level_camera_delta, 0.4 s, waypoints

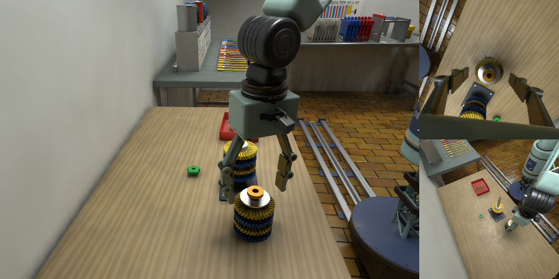R 104 427 522, 0 100 0, -95 0 -31, 124. Camera 561, -1 49 87, 100 2 0

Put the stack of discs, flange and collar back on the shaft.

R500608500
